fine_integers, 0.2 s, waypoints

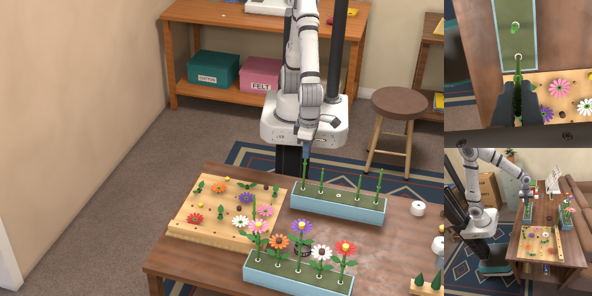R 482 68 220, -1 0 -100, 99 -16 -1, 7. Base. Camera 1943 80 1279, -80 -16 -58, -18 98 -3
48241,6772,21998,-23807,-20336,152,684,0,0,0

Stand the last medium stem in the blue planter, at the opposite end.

48225,6728,19863,-23810,-20340,146,407,4,0,-4
